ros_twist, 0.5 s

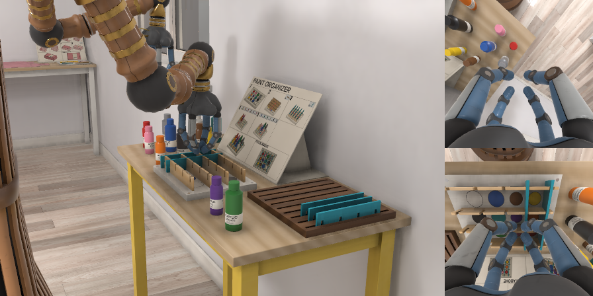R 514 161 913, -3 1 -100, 66 75 -1, 18, tips 0 -19 178, 19 1 177, 1 19 177, -18 -1 178. L 486 596 1082, -11 -2 -99, -99 6 11, 37, tips 0 28 179, 28 0 179, 0 -28 179, -28 0 179. Base. Camera 21 -1302 1351, 35 90 -27, 93 -36 0

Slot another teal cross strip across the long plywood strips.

right_twist: {linear: {x: 0.102, y: -0.197, z: 0.010}, angular: {x: -0.01, y: -0.01, z: 0.00}}
right_gripper: {position: 0.023}
right_thumb: {thumb_x: 0.000, thumb_y: -0.003, thumb_z: 0.002}
right_index: {index_x: 0.002, index_y: 0.000, index_z: 0.002}
right_middle: {middle_x: -0.001, middle_y: 0.005, middle_z: 0.004}
right_ring: {ring_x: -0.001, ring_y: 0.000, ring_z: 0.002}
left_twist: {linear: {x: 0.000, y: 0.000, z: 0.000}, angular: {x: 0.00, y: 0.00, z: 0.00}}
left_gripper: {position: 0.037}
left_thumb: {thumb_x: 0.000, thumb_y: 0.000, thumb_z: 0.000}
left_index: {index_x: 0.000, index_y: 0.000, index_z: 0.000}
left_middle: {middle_x: 0.000, middle_y: 0.000, middle_z: 0.000}
left_ring: {ring_x: 0.000, ring_y: 0.000, ring_z: 0.000}
cmd_vel: {linear: {x: 0.000, y: 0.000}, angular: {z: 0.000}}
